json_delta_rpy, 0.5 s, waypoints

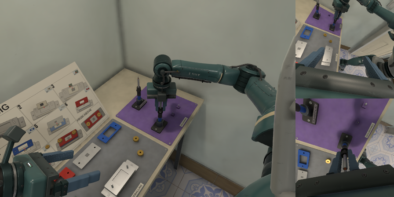R 450 -367 123, -1 0 -100, -84 -54 1, 18. L 445 31 282, -27 -79 -55, -94 11 31, 110. Base. Camera 196 122 693, 40 -61 -69, -84 -54 0

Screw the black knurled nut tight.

{"right": {"position": {"x": 0.3, "y": -0.8, "z": -0.1}, "rotation": {"roll": 0.0, "pitch": -0.6, "yaw": -63.2}, "grip": 0.00}, "left": {"position": {"x": -0.1, "y": 0.1, "z": 0.0}}}
